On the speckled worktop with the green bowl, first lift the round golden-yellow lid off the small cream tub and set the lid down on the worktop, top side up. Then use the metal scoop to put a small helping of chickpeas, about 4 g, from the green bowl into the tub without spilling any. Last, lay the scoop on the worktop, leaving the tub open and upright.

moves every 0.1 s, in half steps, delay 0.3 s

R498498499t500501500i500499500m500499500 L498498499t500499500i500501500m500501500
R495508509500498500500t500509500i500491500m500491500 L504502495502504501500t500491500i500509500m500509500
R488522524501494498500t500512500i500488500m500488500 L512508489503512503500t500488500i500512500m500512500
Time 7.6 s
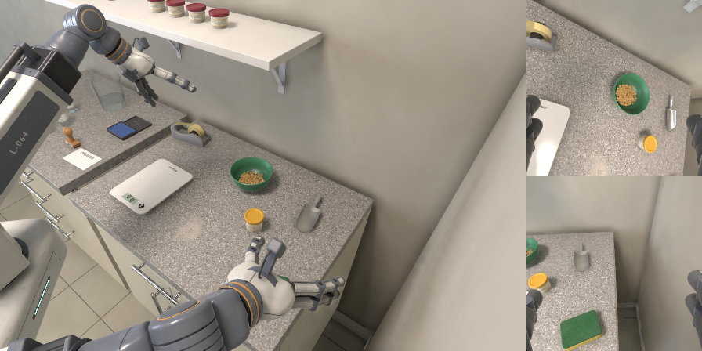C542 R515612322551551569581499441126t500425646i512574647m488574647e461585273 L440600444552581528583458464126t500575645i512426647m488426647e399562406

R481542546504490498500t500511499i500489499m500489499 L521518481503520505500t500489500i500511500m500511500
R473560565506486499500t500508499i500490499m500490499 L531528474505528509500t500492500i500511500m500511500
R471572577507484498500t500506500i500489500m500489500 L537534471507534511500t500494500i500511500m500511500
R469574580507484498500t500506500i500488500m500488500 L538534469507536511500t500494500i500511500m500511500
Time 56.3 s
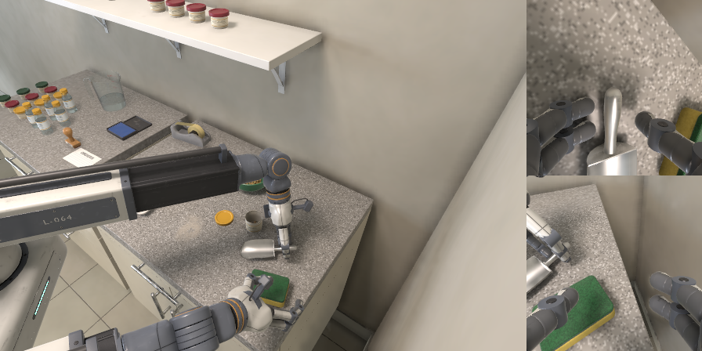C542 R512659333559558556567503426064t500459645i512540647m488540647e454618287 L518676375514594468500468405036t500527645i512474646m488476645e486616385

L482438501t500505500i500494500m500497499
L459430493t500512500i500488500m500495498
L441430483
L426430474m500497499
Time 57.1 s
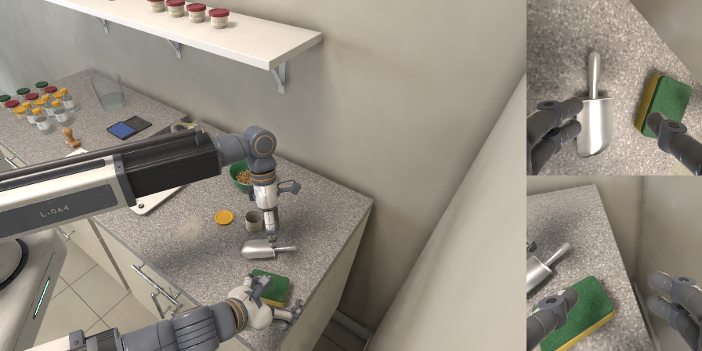C542 R512659333559558556567503426064t500459645i512540647m488540647e454618287 L505656373515594469500468405059t500539645i512463646m488462647e471598380

hold
hold
hold
L498498499
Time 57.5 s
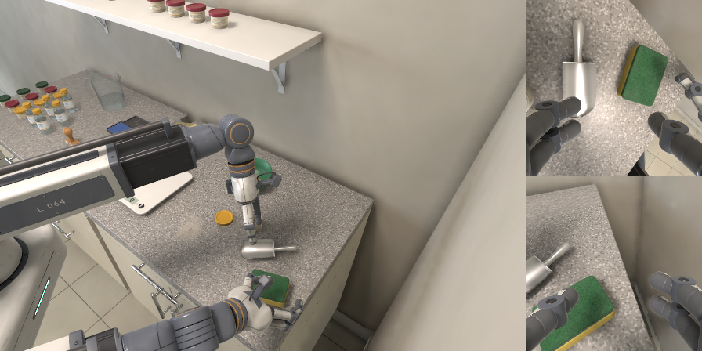C542 R512659333559558556567503426064t500459645i512540647m488540647e454618287 L496649370515594469500468405060t500539645i512463646m488462646e465593378

hold
hold
hold
hold
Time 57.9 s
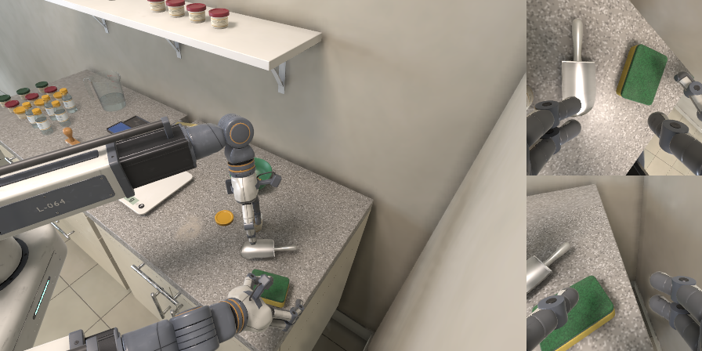C542 R512659333559558556567503426064t500459645i512540647m488540647e454618287 L496649370514594468500468405060t500539645i512463646m488462646e465593378

hold
hold
hold
hold
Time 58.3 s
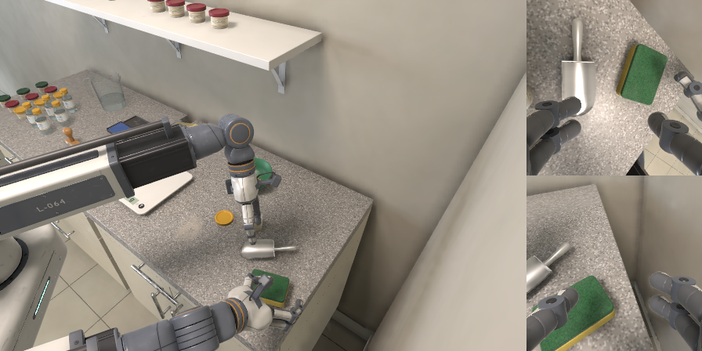C542 R512659333559558556567503426064t500459645i512540647m488540647e454618287 L496649370514594468500468405060t500539645i512463646m488462646e465593378

hold
hold
hold
hold
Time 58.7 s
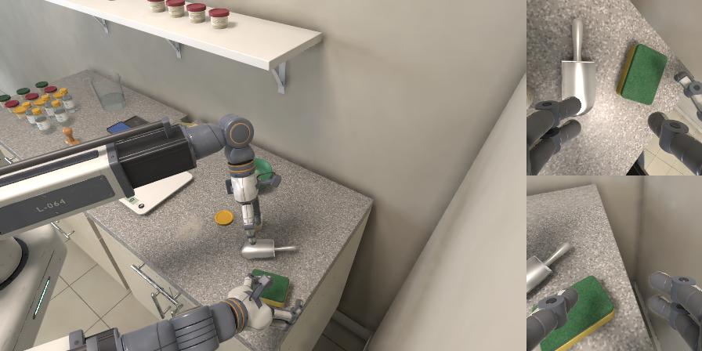C542 R512659333559558556567503426064t500459645i512540647m488540647e454618287 L496649370514594468500468405060t500539645i512463646m488462646e465593378

done
